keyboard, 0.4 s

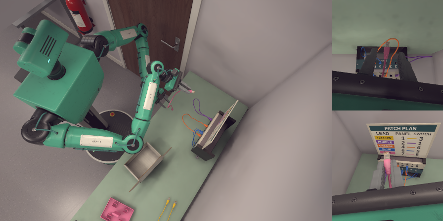R 149 871 448, 82 50 -28, -32 0 -95, 12. L 53 1261 530, 64 68 -36, 60 -15 78, 40. Base. Camera 1396, 4 93 36, 100 -4 0

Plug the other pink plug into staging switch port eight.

R> x12 L> d17 f7 s11
